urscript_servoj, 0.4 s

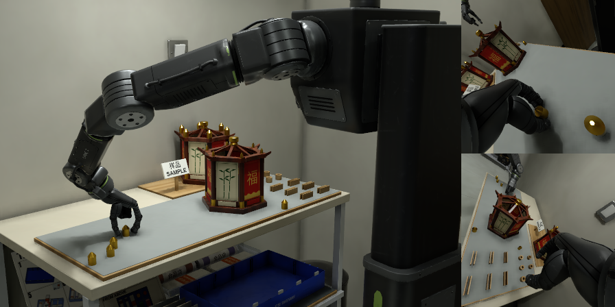R joints 98 66 -104 86 121 -57 -49, 545 -318 285, 0 0 -100, 51 86 0, 22, tips 12 16 104, 12 63 106, 5 36 62, -8 34 55, -18 33 50. L joints 65 52 -106 55 143 -59 -113, 482 352 27, 0 0 -100, 0 100 0, 30, tips 12 -18 105, 18 -61 106, 5 -62 106, -8 -34 55, -18 -33 50. Torso joints 818. Base. Camera -704 883 507, 79 -57 -22, -58 -81 0
servoj([1.7119, 1.1472, -1.8136, 1.5044, 2.1103, -0.9904, -0.8541]) # right
rq_move(187) # right
set_thumb([0.012, 0.016, 0.104]) # right
set_index([0.012, 0.063, 0.106]) # right
set_middle([0.005, 0.036, 0.062]) # right
set_ring([-0.008, 0.034, 0.055]) # right
set_little([-0.018, 0.033, 0.050]) # right
servoj([1.1378, 0.9004, -1.8577, 0.9639, 2.4971, -1.0221, -1.9786]) # left
rq_move(159) # left
set_thumb([0.012, -0.018, 0.105]) # left
set_index([0.018, -0.061, 0.106]) # left
set_middle([0.005, -0.062, 0.106]) # left
set_ring([-0.008, -0.034, 0.055]) # left
set_little([-0.018, -0.033, 0.050]) # left
set_torso([0.818])
set_base([0.000, 0.000, 0.0000])

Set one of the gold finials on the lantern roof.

rq_move(188) # right
set_thumb([0.012, 0.015, 0.104]) # right
set_index([0.012, 0.063, 0.105]) # right
rq_move(199) # left
set_thumb([0.014, -0.027, 0.105]) # left
set_index([0.018, -0.056, 0.106]) # left
set_middle([0.003, -0.057, 0.106]) # left
set_little([-0.018, -0.033, 0.051]) # left
set_base([0.000, 0.000, 0.0002])
